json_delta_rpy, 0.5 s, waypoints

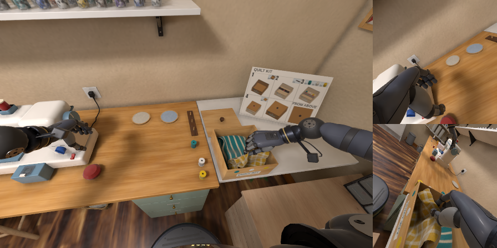R 396 -334 126, 7 15 -99, 26 95 16, 0, tips 21 58 119, 20 73 125, 4 45 123, -12 53 120, -27 58 109. L 488 323 226, 13 -14 -98, -99 1 -14, 54, tips 15 -12 125, 21 -81 125, 4 -81 125, -13 -82 122, -28 -84 109. Base. Head -8 48. Camera 129 -11 657, 66 -9 -74, -14 -99 0

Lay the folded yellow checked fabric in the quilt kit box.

{"right": {"position": {"x": 64.6, "y": -2.2, "z": -51.9}, "rotation": {"roll": -4.0, "pitch": -10.9, "yaw": -0.2}, "thumb": {"thumb_x": -2.6, "thumb_y": 16.1, "thumb_z": -10.2}, "index": {"index_x": 0.0, "index_y": -14.0, "index_z": -3.7}, "middle": {"middle_x": 0.2, "middle_y": -4.3, "middle_z": -3.5}, "ring": {"ring_x": -0.1, "ring_y": 0.0, "ring_z": -0.7}}, "left": {"position": {"x": 0.0, "y": 0.2, "z": 0.0}, "thumb": {"thumb_x": 0.2, "thumb_y": -0.2, "thumb_z": 0.0}, "index": {"index_x": 0.0, "index_y": -0.2, "index_z": 0.0}, "middle": {"middle_x": 0.0, "middle_y": -0.2, "middle_z": 0.0}, "ring": {"ring_x": 0.0, "ring_y": -0.2, "ring_z": 0.0}, "little": {"little_x": 0.1, "little_y": 0.0, "little_z": 0.0}}, "base": {"forward": -0.1, "left": 0.0, "turn_left": 0.0}}
